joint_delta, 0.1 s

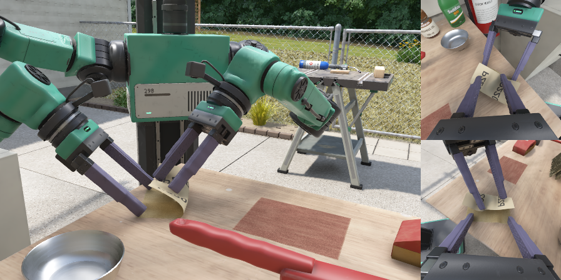R joints -49 118 30 100 -23 45 -81, 483 -133 895, 20 69 -69, 96 -28 0, 80. L joints 61 24 -50 88 -103 70 -24, 492 -93 920, 25 -68 -69, -95 -31 -4, 44. Torso joints 638. Camera 1002 -173 1143, -92 26 -30, 27 96 2

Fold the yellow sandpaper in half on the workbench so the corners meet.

R498502499501499497500501 L498486508456536516483500
